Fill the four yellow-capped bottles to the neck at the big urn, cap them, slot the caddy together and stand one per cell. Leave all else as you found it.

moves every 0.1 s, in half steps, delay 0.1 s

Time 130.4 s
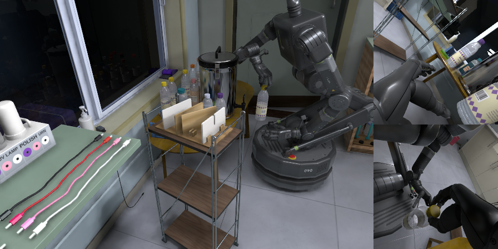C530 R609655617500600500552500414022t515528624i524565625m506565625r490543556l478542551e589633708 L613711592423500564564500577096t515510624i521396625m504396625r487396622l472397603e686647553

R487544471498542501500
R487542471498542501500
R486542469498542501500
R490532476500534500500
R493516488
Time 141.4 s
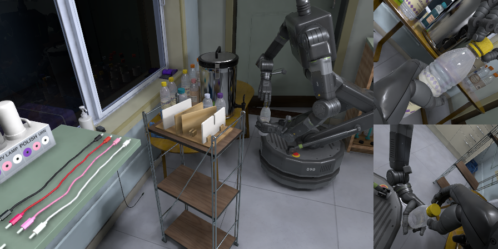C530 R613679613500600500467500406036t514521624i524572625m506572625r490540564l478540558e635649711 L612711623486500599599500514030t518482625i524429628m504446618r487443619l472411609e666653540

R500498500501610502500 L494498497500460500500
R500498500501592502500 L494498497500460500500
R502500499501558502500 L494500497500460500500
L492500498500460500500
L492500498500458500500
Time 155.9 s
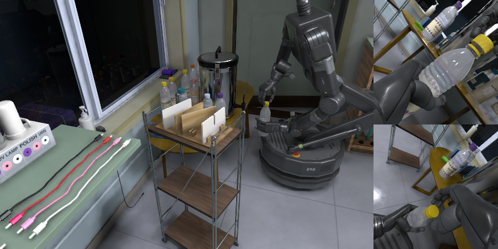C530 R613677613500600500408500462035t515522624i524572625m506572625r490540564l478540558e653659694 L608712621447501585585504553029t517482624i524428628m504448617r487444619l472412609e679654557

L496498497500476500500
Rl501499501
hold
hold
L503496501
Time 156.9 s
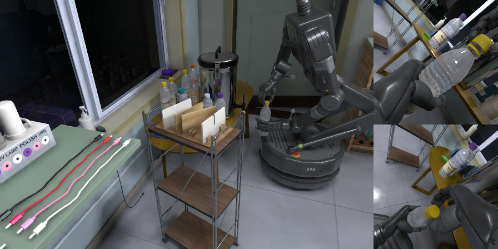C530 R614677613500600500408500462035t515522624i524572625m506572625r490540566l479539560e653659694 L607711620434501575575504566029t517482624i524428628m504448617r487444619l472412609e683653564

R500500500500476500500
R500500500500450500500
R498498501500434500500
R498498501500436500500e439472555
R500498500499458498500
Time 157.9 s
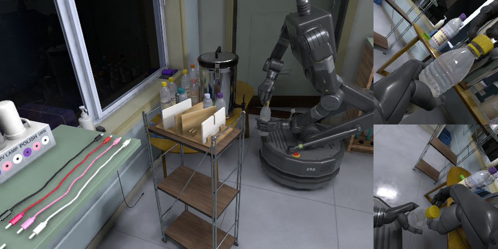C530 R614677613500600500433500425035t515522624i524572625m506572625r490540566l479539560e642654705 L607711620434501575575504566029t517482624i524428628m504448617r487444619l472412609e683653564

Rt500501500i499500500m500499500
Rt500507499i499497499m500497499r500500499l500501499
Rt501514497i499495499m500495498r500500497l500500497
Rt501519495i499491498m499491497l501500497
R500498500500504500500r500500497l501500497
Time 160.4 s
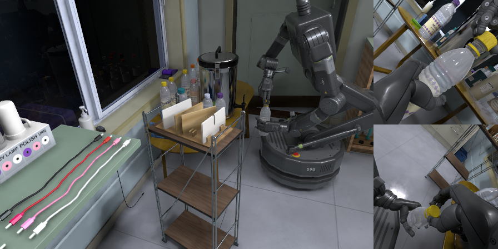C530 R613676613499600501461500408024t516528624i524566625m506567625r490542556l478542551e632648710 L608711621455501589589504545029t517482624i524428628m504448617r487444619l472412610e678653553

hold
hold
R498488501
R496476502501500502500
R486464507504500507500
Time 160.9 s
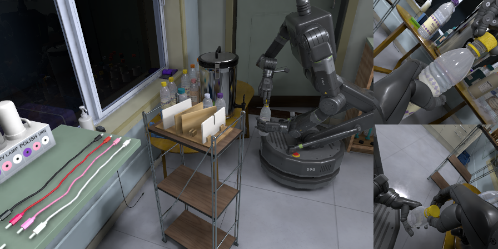C530 R613675613500600500463500407024t516528624i524566625m506567625r490542556l478542551e632648711 L609711621456501590590504544029t517482624i524428628m504448617r487444619l472412610e677653552

R473462514505502513500t500517495i499490497m500493498r500501500 L499500503
R456462523509502520500 L495504503500508496500
R443466533512504527500 L491510505500516491500
R430470539515504533500 L486518503498524488500
R425472542514504535500 L485522506499530485500
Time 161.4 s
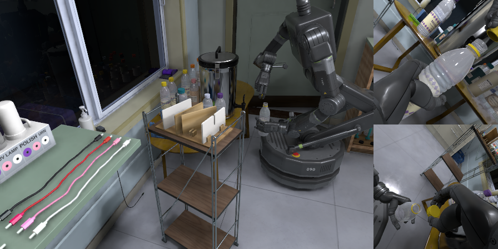C530 R607668617489599505462500407023t515528624i524566625m506567625r490543556l478542551e626645711 L608711622458502591591503542029t517482624i524428628m504448617r487444619l472412610e676653550

R424472540515504537500 L480526506498534483500
R428474540514504535500 L481526508500534482500
R437478535513504529500 L480528506498534483500
R451482528510502524500 L480526506498536483500
R470490516506502515500e490486510 L479526507497536481500
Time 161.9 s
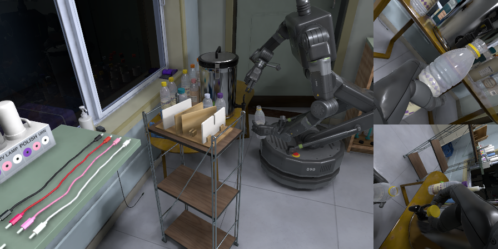C530 R587660628461590518458500409023t515528624i524566625m506567625r490543556l478542551e621639716 L605718624486507599598489515029t517482624i524428628m504448617r487444619l472412610e662654542

L480528509499534480500
L481528508500534482500
L483526507499532485500
L483520507497528486500
L488516507498524488500
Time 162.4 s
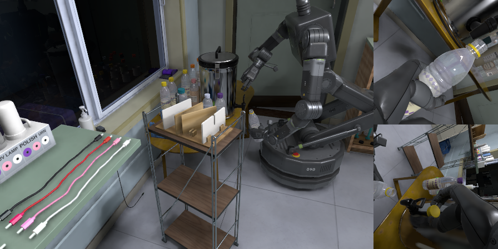C530 R583659630455587521458500409023t515528624i524566625m506567625r490543556l478542551e620637717 L601725625513508599596476489029t517482624i524428628m504448617r487444619l472412610e641654541

L493508504
L498502501499506498500
R503496501t503517495i498491497m500491497
hold
hold
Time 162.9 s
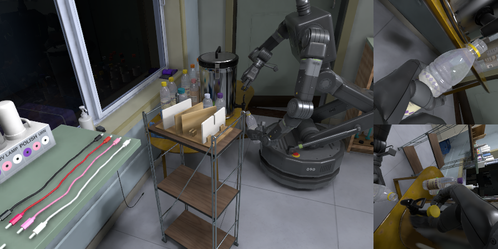C530 R583659630455587521458500409023t515528624i524566625m506567625r490543556l478542551e620638717 L600728626527507596592469477029t517482624i524428628m504448617r487444619l472412610e634653542

hold
hold
hold
hold
R495510503 L495498503
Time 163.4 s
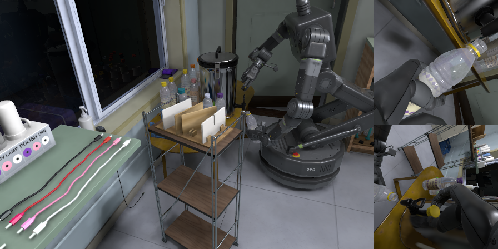C530 R583659630455587521458500409024t516528624i524566625m506567625r490543556l478542551e620637717 L600728626527508596592469477029t517482624i524428628m504448617r487444619l472412610e634653542

R489522506 L488498507
R484532508 L479496511499500498500
R482534509501498502500 L477498512
R482532509 L477498512
R486528507 L481498510
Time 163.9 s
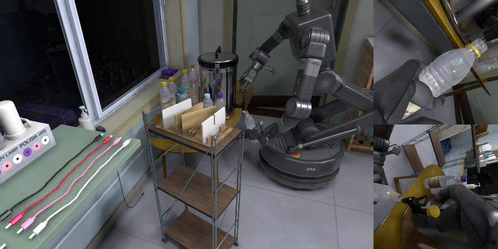C530 R580664631455587521458500409024t516528624i524566625m506567625r490543556l478542551e622638719 L597728627527508596592468477029t517482624i524428628m504448617r487444619l472412610e632653544

R492516506 L488496507
R499506503
L500498500
R502498499
hold
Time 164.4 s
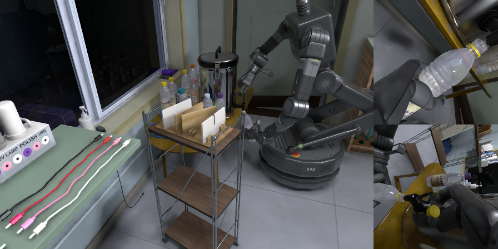C530 R578669633454586521458500409024t516528624i524566625m506567625r490543556l478542551e623638721 L593727629527508596592468477029t517482624i524428628m504448617r487444619l472412610e630654546

hold
R509496495
R519496490498502501500
R529498487t501518494i498490497
R532500488500500500500
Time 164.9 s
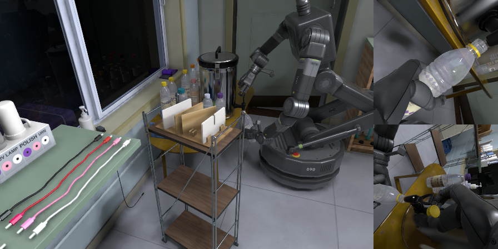C530 R579669632454586521458500409024t516528624i524566625m506567625r490543556l478542551e623638720 L593728629527508596592468477029t517482624i524428628m504448617r487444619l472412610e630654546

R535504486
R535508484
R531514486
R529516487
R530512489e509510491
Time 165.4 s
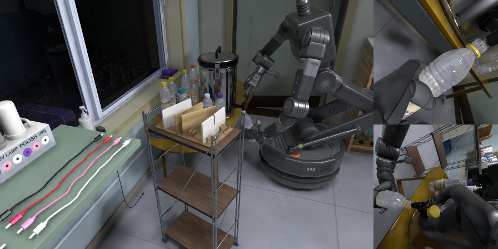C530 R587670628454586521458500409024t515528624i523566625m506567625r490543556l478542551e627642717 L593728629527508596592468477029t517482624i524428628m504448617r487444619l472412610e630654546

R531506486
R537504485
R544506481
R548512479
R543518479
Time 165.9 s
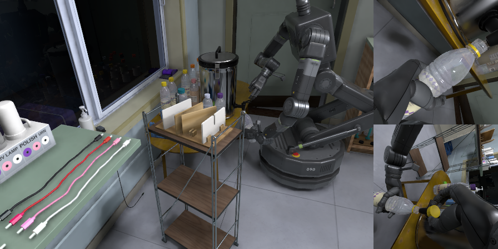C530 R595673625454587521458500409024t515528624i523566625m506567625r490543556l478542551e630646713 L593728629527508596592468477029t517482624i524428628m504448617r487444619l472412610e630654546

R524526490
R504530500
R490532507
R489528508
R491516505
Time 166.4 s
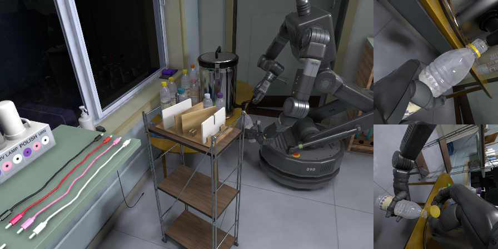C530 R599679622454586521458500409024t515528624i523566625m506567625r490543556l478542551e634648712 L593728629527508596592468477029t517482624i524428628m504448617r487444619l472412610e630654546

hold
R500498500
hold
hold
hold
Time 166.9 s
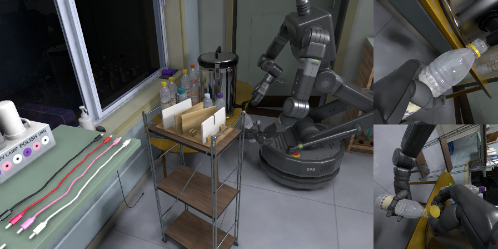C530 R598681623454587521458500409024t515528624i523566625m506567625r490543556l478542551e635648713 L593728629527508596592468477029t517482624i524428628m504448617r487444619l472412610e630654546

hold
hold
hold
hold
hold
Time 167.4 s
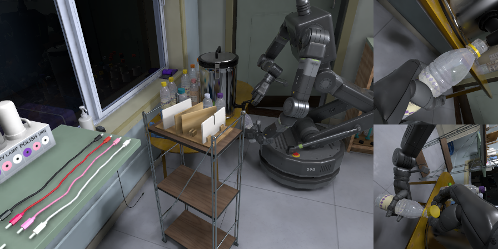C530 R598681623454587521458500409024t515528624i523566625m506567625r490543556l478542551e635648713 L593728629527508596592468477029t517482624i524428628m504448617r487444619l472412610e630654546

hold
hold
hold
hold
hold
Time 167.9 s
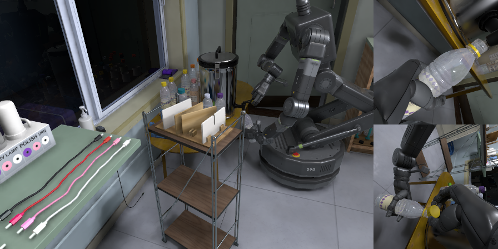C530 R598681623454587521458500409024t515528624i523566625m506567625r490543556l478542551e634648713 L593728629527508596592468477029t517482624i524428628m504448617r487444619l472412610e630654546

hold
hold
hold
hold
Rt502518495m500491496
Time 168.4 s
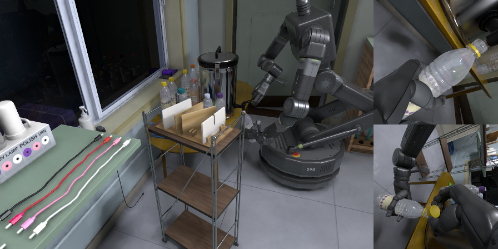C530 R598681623454587521458500409024t515528624i523566625m506567625r490543556l478542551e635648713 L593728629527508596592468477029t517482624i524428628m504448617r487444619l472412610e630654546

hold
hold
hold
hold
hold
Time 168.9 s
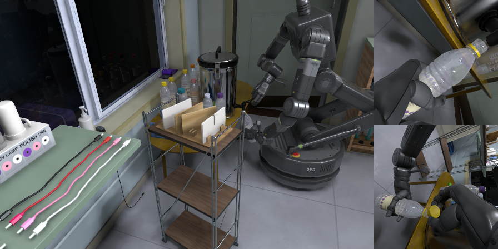C530 R598681623454587521458500409024t515528624i523566625m506566625r490543556l478542551e635648713 L593728629527508596592468477029t517482624i524428628m504448617r487444619l472412610e630654546

hold
hold
hold
hold
hold
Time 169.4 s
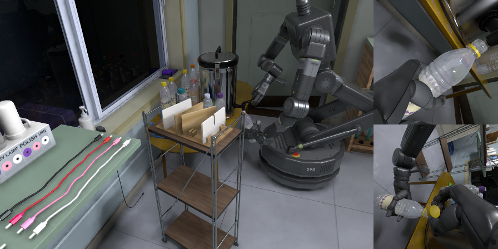C530 R598681623454587521458500409024t515528624i523566625m506566625r490543556l478542551e634648713 L593728629527508596592468477029t517482624i524428628m504448617r487444619l472412610e630654546

hold
hold
hold
hold
hold
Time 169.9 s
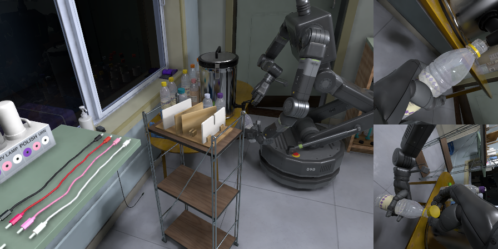C530 R598681623454587521458500409024t515528624i523566625m506566625r490543556l478542551e635648713 L593728629527508596592468477029t517482624i524428628m504448617r487444619l472412610e630654546

hold
hold
hold
hold
hold
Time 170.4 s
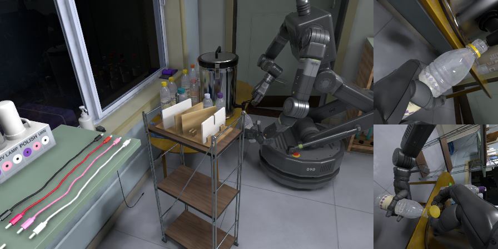C530 R598681623454587521458500409024t515528624i523566625m506566625r490543556l478542551e635648713 L593728629527508596592468477029t517482624i524428628m504448617r487444619l472412610e630654546

hold
hold
hold
hold
hold
